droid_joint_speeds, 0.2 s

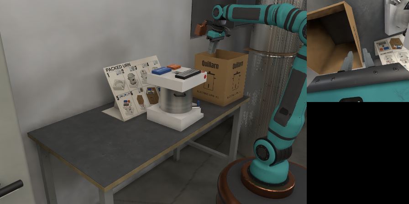R joints 25 -15 106 3 77 -16, 511 -191 316, 20 -3 -98, 16 99 0, 30. Base. Camera -159 1285 646, 55 -74 -38, -80 -59 0

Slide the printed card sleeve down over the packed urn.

[0.00, 0.00, 0.20, 0.00, -0.20, -0.02, 0.73, 0.000, 0.000, 0.00]
